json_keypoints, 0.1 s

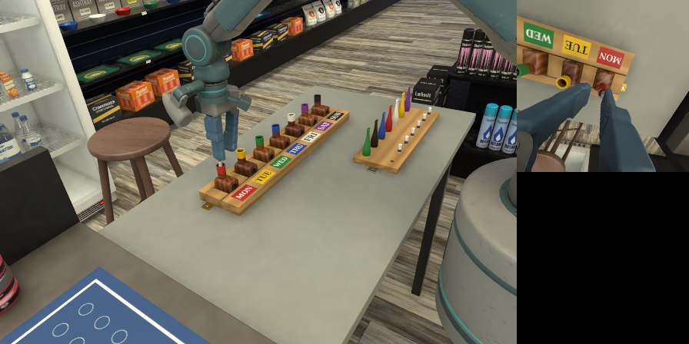R 611 283 117, -1 4 -100, -28 96 4, 21. Base. Camera -75 642 559, 69 -47 -55, -60 -80 -8
{"arm": {"points": [611.5, 278.2, 236.5, 616.5, 262.8, 115.9, 604.9, 302.4, 117.4]}, "base": [0.0, 0.0, 0.000]}

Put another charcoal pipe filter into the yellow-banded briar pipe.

{"arm": {"points": [592.5, 233.2, 247.3, 597.3, 218.0, 126.6, 585.8, 257.5, 128.2]}, "base": [0.2, 0.0, 0.000]}
